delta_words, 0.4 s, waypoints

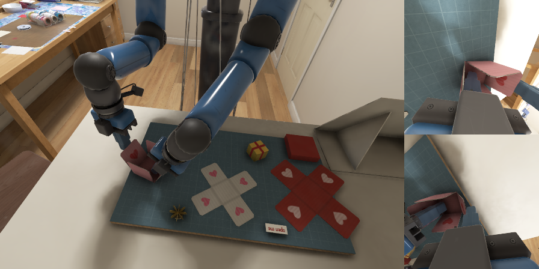R -192 452 370, 7 100 -4, -91 8 41, 0. L -100 504 328, -45 87 20, -79 -50 36, 0. Base. Camera 537, 5 73 68, 100 -6 0

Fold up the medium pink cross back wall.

R right 39 down 9 near 18 tipnear 6 tipright 13 open 1 L down 4 away 1 tipaway 0 open 1 B500500500
